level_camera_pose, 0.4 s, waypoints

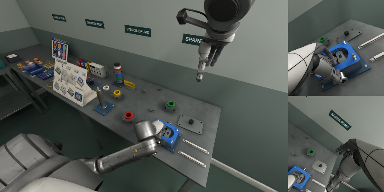R 200 211 382, 0 100 0, 52 0 85, 104, tips 9 -10 133, 25 112 135, 7 113 135, -11 113 131. L 97 654 380, 15 99 -2, -50 6 -86, 5, tips 17 -36 124, 19 -66 123, 7 -49 67, -11 -46 61. Base. Head 31 41. Camera 719, 0 66 75, 100 0 0
R550553345500600500552500585104t500500500i500500500m500500500r500500500 L524663345515599498450506414005t500500500i500500500m500500500r500500500 B500500500 E500500

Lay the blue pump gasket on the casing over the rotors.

L524664345515599498450506414000t502486494i502514493r500500501
